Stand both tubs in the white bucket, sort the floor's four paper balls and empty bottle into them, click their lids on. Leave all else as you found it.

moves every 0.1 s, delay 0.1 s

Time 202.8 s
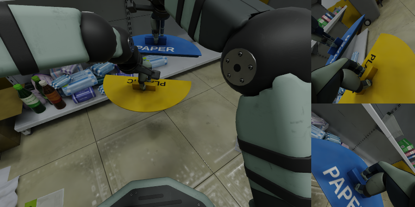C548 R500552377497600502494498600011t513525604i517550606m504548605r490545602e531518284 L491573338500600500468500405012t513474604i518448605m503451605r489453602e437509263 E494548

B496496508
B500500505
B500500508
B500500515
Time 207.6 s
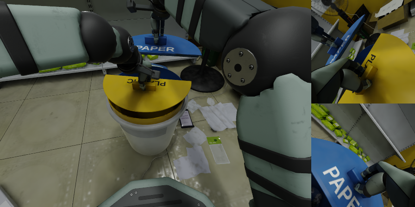C548 R500552377497600502494498600011t513525604i517550606m504548605r490545602e531518283 L491573337500600500468500405012t513474604i518448605m503451605r489453602e437508262 E494548

L497516503499501500500
Ri500491497r501498499 L496519504498501500500
L497518504
L498515502499501500500
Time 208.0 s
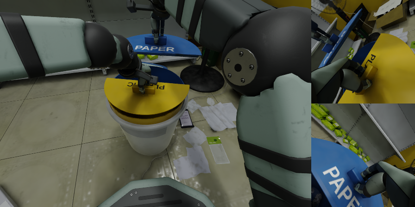C548 R500552377497600502494498600011t513525604i517550606m504548605r490545602e531518283 L490579339500600499467499406012t513474604i518448605m503451605r489453602e437510265 E494548

L499512500
L500508500
L500506500
L500505499
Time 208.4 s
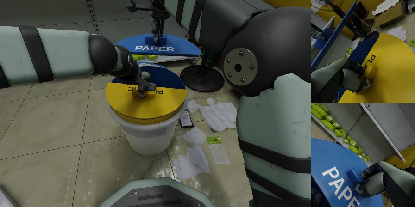C548 R500552377497600502494498600011t513524604i518549606m504548605r490545602e531518283 L490584339500600498466498406012t513474604i518448605m503451605r489453602e436512268 E494548

L500504498
L500504498
L500504498
L500504498
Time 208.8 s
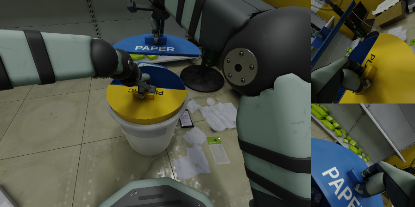C548 R500552377497600502494498600011t513524604i518549606m504548605r490545602e531518283 L490586339500600498466499406011t513473604i518448605m503451605r489453602e436512269 E494548

hold
hold
L500499498
Rt501513497i499492497r500499499 L500495498
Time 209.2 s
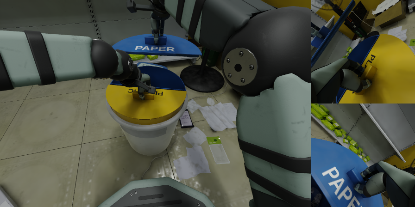C548 R500552377497600502494498600011t513524604i518549606m504548605r490545602e531518283 L490586339500600498466498406011t513473604i518447605m503450605r489453602e436512269 E494548

L501493499
L501493499
L501495501t500489496
hold
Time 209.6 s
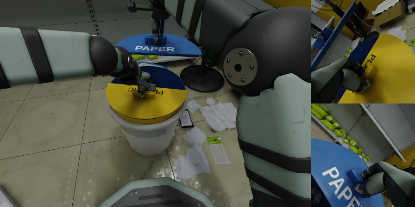C548 R500552377497600502494498600011t513524605i517549606m504548605r490546602e531518283 L490584339500600498466498406012t513473604i518447605m503450605r489453603e436512268 E494548

L501501501
L500504500
L500505500
L500504499
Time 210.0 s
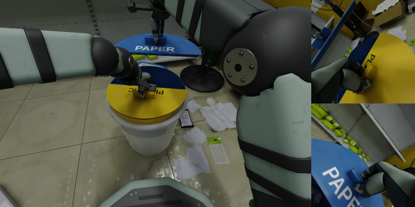C548 R500552377497600502494498600011t513524605i517549606m504548605r490546602e531518283 L490586340500600498466498406011t513473604i518447605m503450605r489453603e437512268 E494548

L500504499
L500503499
L500503499
hold
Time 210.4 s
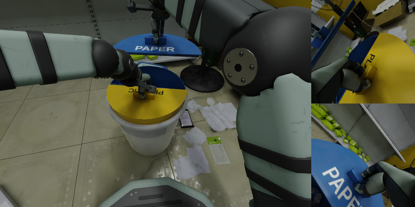C548 R500552377497600502494498600011t513524605i517549606m504548605r490546602e531518283 L490587340500600498466498406011t513473604i518447605m503451605r489453602e436512269 E494548

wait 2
L501503499
L500506498
L500509498
Rr499500500 L500511497
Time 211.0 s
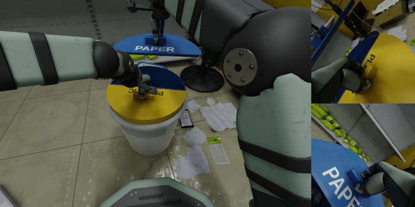C548 R500552377497600502494498600011t513524605i517549606m504548605r490546602e531518283 L490587340500600499466499406011t513473604i518448605m503451605r489453602e436513269 E494548

L500511497
L499509496
Rm500496498r501498500 L499510496
hold
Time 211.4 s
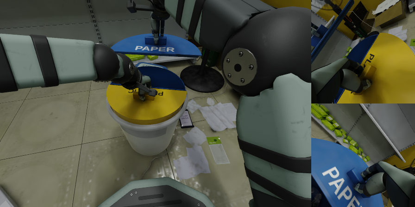C547 R500552377497600502494498600011t513525605i517549606m504548605r489546602e531518284 L490588340501600499466500406011t513473604i518447605m503451605r489453602e436513270 E494548

L500511496
hold
L500512496
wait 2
L499507496t500495499i500502500m500502500
L499503496t500500501i500501500m500501500r500501500
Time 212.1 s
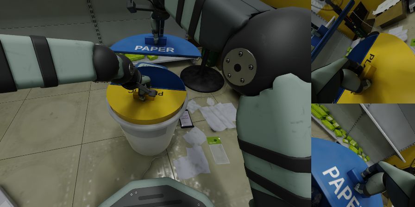C547 R500552377497600502494498600011t513524605i517549606m503548605r490545602e531518284 L490588340501600500466500406011t513473604i518448605m503451605r489453602e436513270 E494548

L500501497t500501500i500499500m500499500r500499500
L500500497t500501500
L500499497t500501499r500499500
Lt500502500i500500499m500500499r500499500
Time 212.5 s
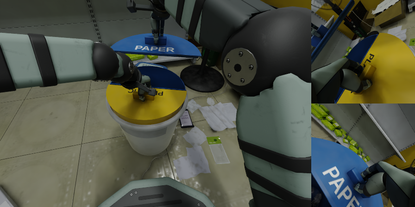C548 R500552377497600502494498600011t513524605i517549606m503548605r490545602e531518283 L490588339500600498466498406014t513474604i518445605m503448605r489451603e436512269 E494548

L500498498t500505500i500496500m500496499r500495499
L500495498t500509500i500491500m500489499r500490499
L501486499t500512500i500486500m501486499r501481499
L499476500t500513500i500486500m501485500r501486500
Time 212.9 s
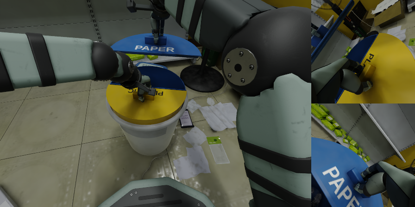C548 R500552377497600502494498600011t513524605i517549606m503548605r490545602e531518283 L490587339500600498466498406024t513478604i518440605m503444604r489446602e436512268 E494548

L491470500501500500500i500492500m501491501r500488500
L480469500503500499500i500498500
L465481500505500499500i500501500
R499501499 L454495500506500498500
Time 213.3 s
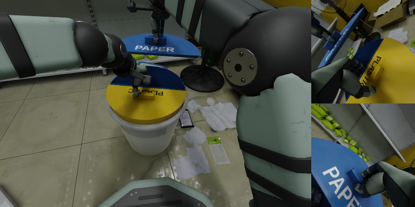C548 R500552377497600502494498600011t513524605i517549606m503548605r490545602e531518283 L486576339501600500466500406049t513491604i518428605m504430605r490430602e433509263 E494548

R496513497 L449502500506500498500
R492526495 L448503500506500498500
R490532494 L449502500506500498500
R489534494 L450503500506500498500e460518484
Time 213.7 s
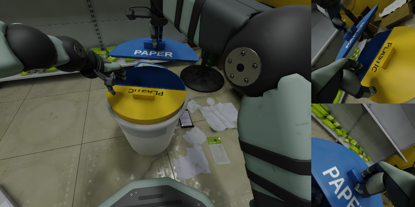C548 R499558376497600502494498600011t513524605i517549606m503548605r490545602e531517282 L465575340504600509466509406050t513491604i518429605m504429605r489429602e416512255 E494548

R490532494 L453503500506500499500e463519484
R492528494 L458503500505500499500e465522487
R494524495500501501500 L462501500505500499500e466527490
R495518496 L468501500504500499500e469529493
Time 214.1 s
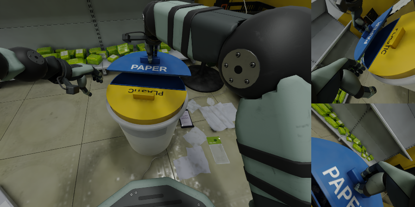C548 R494572374497600502494498600011t513524605i517549606m503548605r490545602e530518282 L444577340506598517466518408050t513491604i518429605m504429605r489429602e399520248 E494548

R497510498 L474500500503500499500e475527494
L479500500503500499500e482521496
L488501500e490513498
hold
